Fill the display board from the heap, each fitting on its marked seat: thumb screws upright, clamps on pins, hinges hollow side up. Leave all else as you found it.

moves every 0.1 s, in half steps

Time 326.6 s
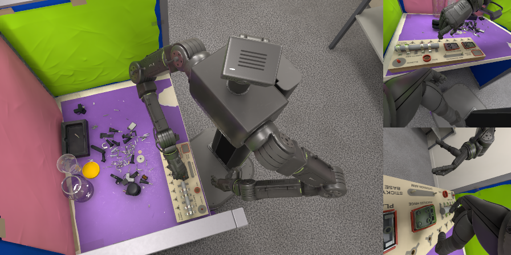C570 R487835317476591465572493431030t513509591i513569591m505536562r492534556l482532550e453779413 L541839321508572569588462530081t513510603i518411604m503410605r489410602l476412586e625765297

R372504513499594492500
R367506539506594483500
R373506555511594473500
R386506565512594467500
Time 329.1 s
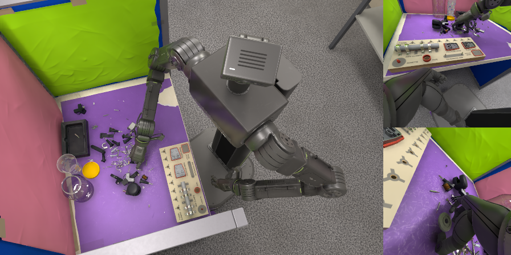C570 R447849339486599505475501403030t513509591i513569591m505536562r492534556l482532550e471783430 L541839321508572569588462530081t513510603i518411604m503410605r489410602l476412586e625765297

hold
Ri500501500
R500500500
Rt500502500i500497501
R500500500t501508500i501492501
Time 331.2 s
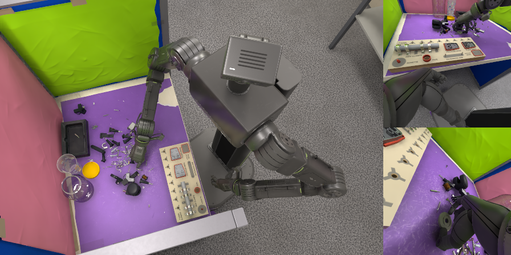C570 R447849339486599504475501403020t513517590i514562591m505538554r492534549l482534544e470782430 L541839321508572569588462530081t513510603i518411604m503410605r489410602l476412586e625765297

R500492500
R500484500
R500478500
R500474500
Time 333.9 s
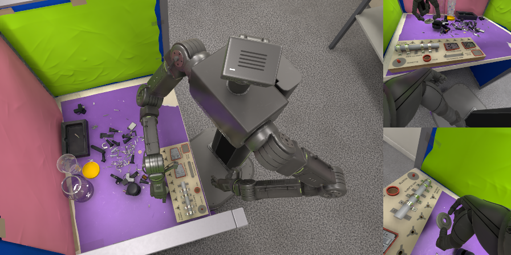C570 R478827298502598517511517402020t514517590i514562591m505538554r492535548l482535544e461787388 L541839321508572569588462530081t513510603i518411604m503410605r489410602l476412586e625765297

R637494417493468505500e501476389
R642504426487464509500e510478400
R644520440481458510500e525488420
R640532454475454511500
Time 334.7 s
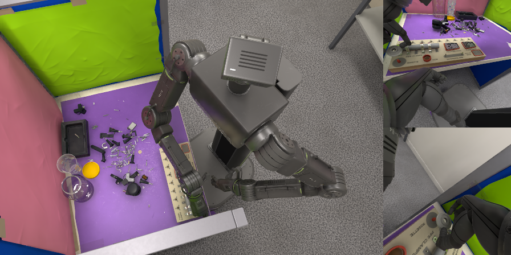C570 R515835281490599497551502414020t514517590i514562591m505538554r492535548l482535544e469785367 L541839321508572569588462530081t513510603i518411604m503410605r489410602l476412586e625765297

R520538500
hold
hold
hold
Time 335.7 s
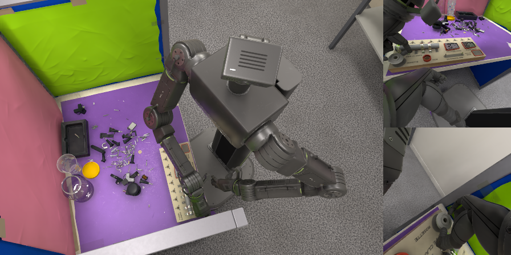C570 R517839281492600495554500416020t514517590i514562591m505538554r492535548l482535544e470786367 L541839321508572569588462530081t513510603i518411604m503410605r489410602l476412586e625765297

R498502502508500485500
R498502502508500483500
R500502502508500483500
R500500502508500483500
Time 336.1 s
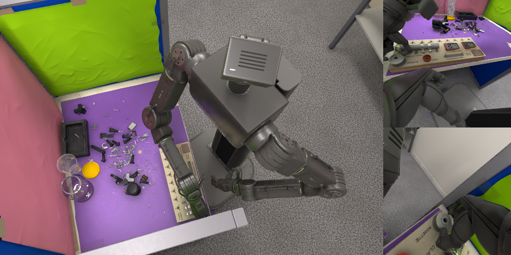C570 R517840281501600499554499416020t514517590i514562591m505538554r492535548l482535544e469785366 L541839321508572569588462530081t513510603i518411604m503410605r489410602l476412586e625765297

R498502502508500483500
R498504502
R500508502
R500512502
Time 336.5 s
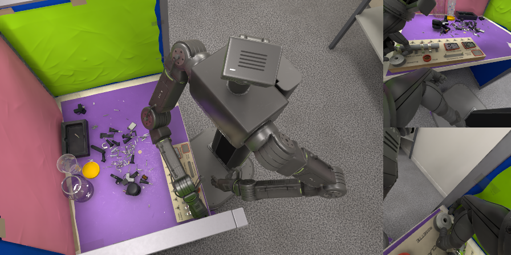C570 R517840281508600503554498416020t514517590i514562591m505538554r492535548l482535544e468784365 L541839321508572569588462530081t513510603i518411604m503410605r489410602l476412586e625765297

R502514502
R502514502
R500514502
R500510502
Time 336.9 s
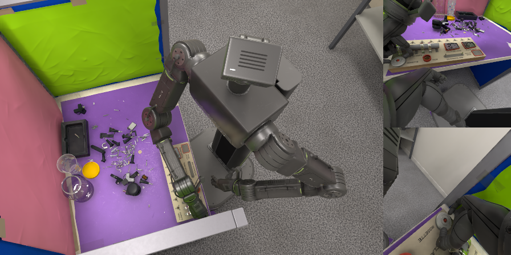C570 R517843281509600503554498416020t514517590i514562591m505538554r492535548l482535544e469785365 L541839321508572569588462530081t513510603i518411604m503410605r489410602l476412586e625765297

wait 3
Rt501503500
Rt500501500i500499500
Rt500499500i500501500
Rt500498500i500502500
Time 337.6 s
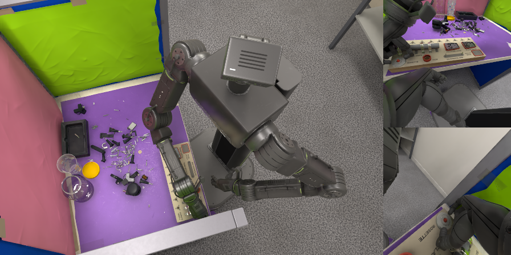C570 R517843281509600503554498416020t514517590i514562591m505538554r492535548l482535544e469785365 L541839321508572569588462530081t513510603i518411604m503410605r489410602l476412586e625765297

Rt500497500i500503500
Rt500497500i500503500
Rt498495500i499504500m500499502r500500502l500500501
Rt499496500i499504500m500499505
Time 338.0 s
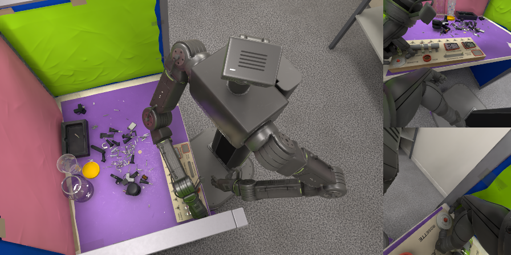C570 R517844281509600503554498416026t513513590i514566591m505537555r492535549l482535544e469785365 L541839321508572569588462530081t513510603i518411604m503410605r489410602l476412586e625765297

Rm500500505r500499505l501498503
Rt500498500m500500505
Rm500500504r499500503l500499502
Rt500499500r500500502l500500501
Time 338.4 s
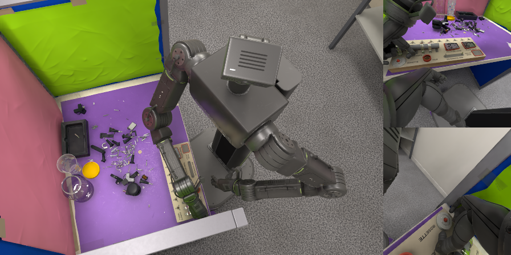C570 R517844281509600503554498416029t513511591i513568591m505537561r492535553l482533547e469785365 L541839321508572569588462530081t513510603i518411604m503410605r489410602l476412586e625765297

Rm500500502r500500502l500500501
Rl500499502
R500496502l500500501
R494480499r500499501l500500502
R484460496500502498500
R462446498493512491500
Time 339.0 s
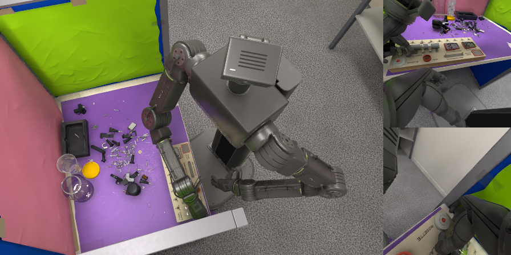C570 R516841281509600503553498415029t513510591i513568591m505537562r492534556l482533550e468784365 L541839321508572569588462530081t513510603i518411604m503410605r489410602l476412586e625765297

R437446501486526482500
R406458509475544471500
R381472518468558462500
R362482530467570458500
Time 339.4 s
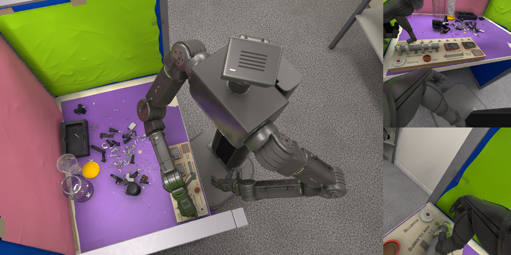C570 R505834281521597491536484408030t513510591i513568591m505537562r492533556l482533550e463785376 L541839321508572569588462530081t513510603i518411604m503410605r489410602l476412586e625765297

R352486539467578456500
R351484549471582458500
R355482555476582463500
R357480566484582466500
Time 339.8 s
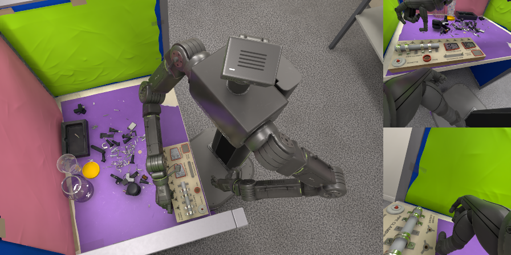C570 R483831286532588465491466406030t513510591i513568591m505537562r492533556l482533550e464789396 L541839321508572569588462530081t513510603i518411604m503410605r489410602l476412586e625765297

R363478572489580471500
R366478579497578473500
R369476585503576476500
R372476592508572481500
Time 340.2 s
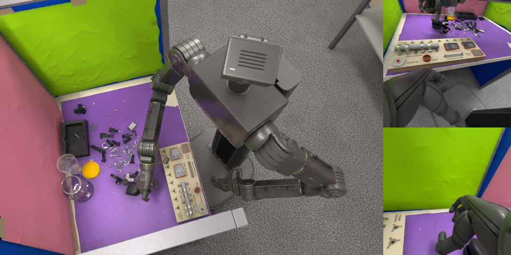C570 R463827296528581449450467420030t513510591i513568591m505537562r492533556l482533550e476792410 L541839321508572569588462530081t513510603i518411604m503410605r489410602l476412586e625765297

R376476594514566484500
R380478599520560488500
R382478599523554491500
R385480601529546495500
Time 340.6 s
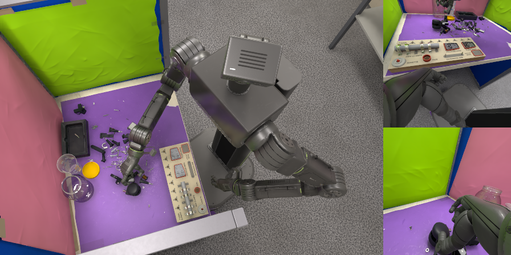C570 R444823310518584448424478438030t513510591i513568591m505537562r492533556l482533550e485793415 L541839321508572569588462530081t513510603i518411604m503410605r489410602l476412586e625765297

R385484601534538498500
R387488602538526502500
R387492602541514507500
R389500602545498513500
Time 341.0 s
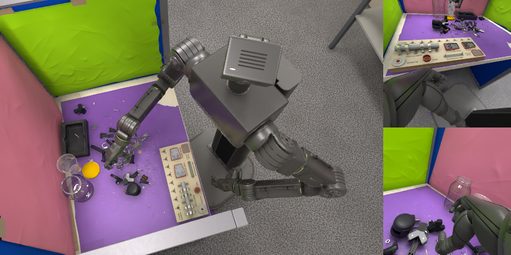C570 R426821326510592462415488448030t513510591i513568591m505537562r492533556l482533550e480791419 L541839321508572569588462530081t513510603i518411604m503410605r489410602l476412586e625765297

R390510598548482520500
R395522590549464526500
R402530581549450528500
R415534569543442527500
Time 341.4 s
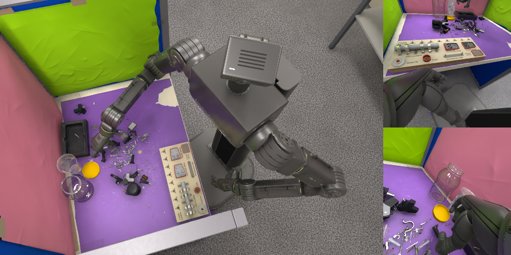C570 R410825341502599488425494434030t513510591i513568591m505537562r492533556l482533550e466783425 L541839321508572569588462530081t513510603i518411604m503410605r489410602l476412586e625765297

R431534554537440527500
R447532540528446521500
R460526530522456517500
R476518519513470512500
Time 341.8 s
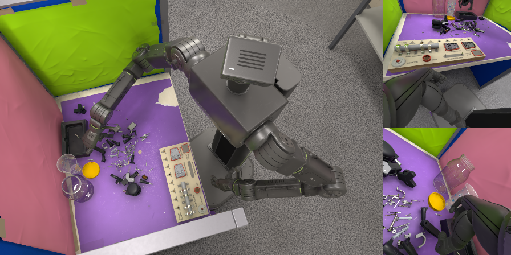C570 R400830348491600504448499414030t513510591i513568591m505537562r492533556l482533550e456775428 L541839321508572569588462530081t513510603i518411604m503410605r489410602l476412586e625765297

hold
hold
hold
hold
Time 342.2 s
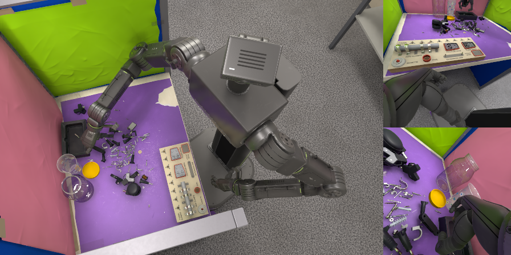C570 R398831350488599506455500411030t513510591i513568591m505537562r492533556l482533550e454773428 L541839321508572569588462530081t513510603i518411604m503410605r489410602l476412586e625765297

hold
hold
hold
R502498498
R504498498
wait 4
Rt500500501i499501502
Rt501497506i499505508
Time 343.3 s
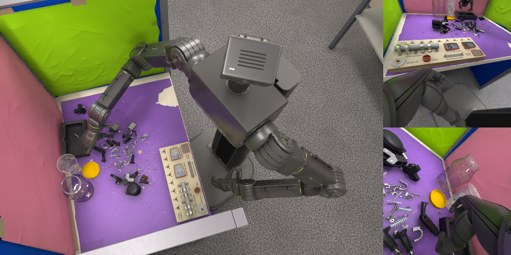C570 R398831349488599506455500411030t513510591i513569592m505537562r492533556l482533550e454773428 L541839321508572569588462530081t513510603i518411604m503410605r489410602l476412586e625765297

Rt502490512i499513513
Rt499483512i500516511
Rt500483507i501512505
Rt500489501i501507500
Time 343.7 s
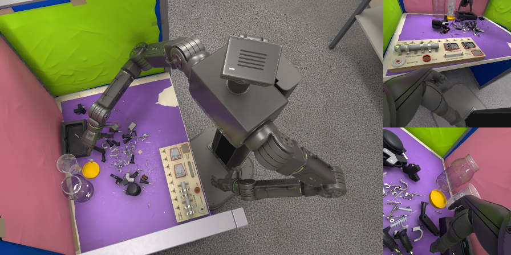C570 R398831349488599506455500411056t513493604i512586604m505537562r492533556l482533550e454773428 L541839321508572569588462530081t513510603i518411604m503410605r489410602l476412586e625765297

Rt500495499
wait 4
Rt500502501i500498501
Rt500511501i500489501
Rt500516501i500484501
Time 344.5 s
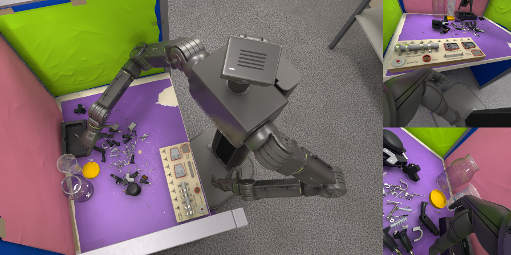C570 R398831350488599506455500411057t513491604i513586605m505537562r492533556l482533550e454773428 L541839321508572569588462530081t513510603i518411604m503410605r489410602l476412586e625765297

Rt500512501i500486501
Ri500488500
Ri500487500
Rt500501498i500489500
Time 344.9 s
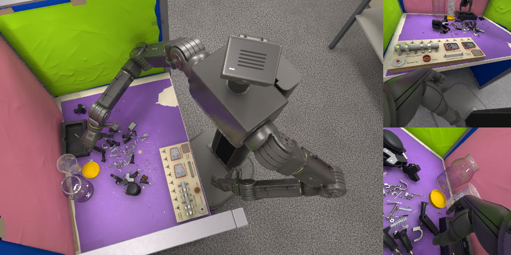C570 R398831349488599506455500411035t513504606i513568605m505537562r492533556l482533550e454773428 L541839321508572569588462530081t513510603i518411604m503410605r489410602l476412586e625765297

Rt500506499i500490500
Rt500509499i500495500
Rt500510500i500496500
Rt500511500
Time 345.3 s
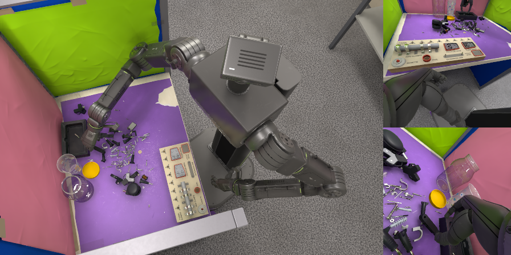C570 R398831350488599506455500411023t513512604i513559605m505537562r492533556l482533550e454773428 L541839321508572569588462530081t513510603i518411604m503410605r489410602l476412586e625765297

Rt500501500i500496499
Rt500505499i501492498m500500498r500500498l500500498
Rt500503500i499500500m500500501r500501500l501500500
Ri500499500m500500501l501500500
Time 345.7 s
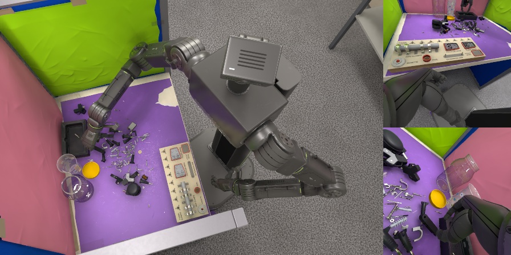C570 R398831349488599506455500411014t513518604i513553604m505537561r492534555l482533549e454773428 L541839321508572569588462530081t513510603i518411604m503410605r489410602l476412586e625765297

Rt500507499i500497499m500500499r500501499l500500499
Rt499500500i500502500m499500500r499500500l500500501
Rt500501500m500500501
Rm500500501r500499501l500500501
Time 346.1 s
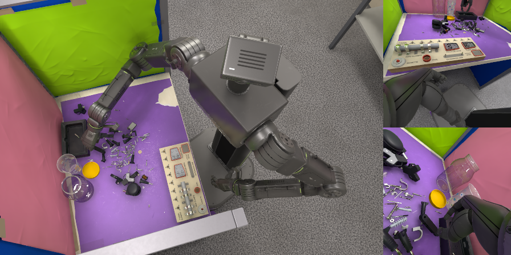C570 R398831350488599506455500411012t513521604i513555605m505536562r491534555l482533550e454773428 L541839321508572569588462530081t513510603i518411604m503410605r489410602l476412586e625765297

hold
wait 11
R502510500494500497500
R504526498483502492500
R506544499475502489500
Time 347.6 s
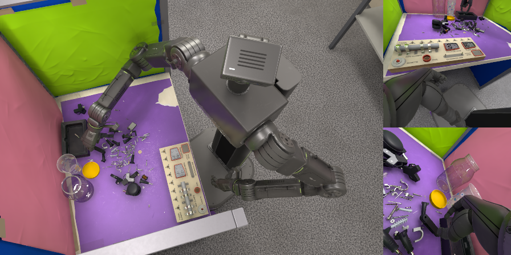C570 R398832349489599504454498411013t513521604i513557605m505537562r492533556l482533550e455774428 L541839321508572569588462530081t513510603i518411604m503410605r489410602l476412586e625765297

R506558501471502487500
R504558502477502491500
R502552502
R502536502
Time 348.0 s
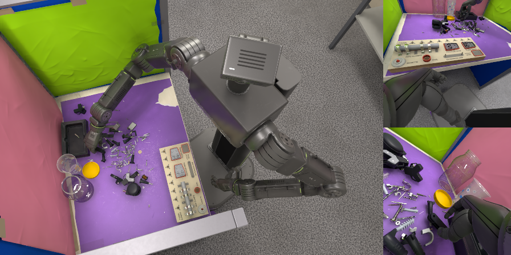C570 R399841349495599491453490412013t513521604i513557605m505537562r492533556l482533550e456775427 L541839321508572568588462530081t513510603i518411604m503410605r489410602l476412586e625765297

hold
hold
hold
hold
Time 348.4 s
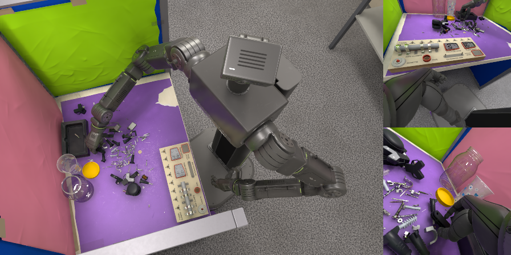C570 R399843349495599490453489412012t513522604i513557605m505537562r492533556l482533550e456776426 L541839321508572569588462530081t513510603i518411604m503410605r489410602l476412586e625765297

R500502500
Rt500503500i500498500
Rt500505500i500497500
hold
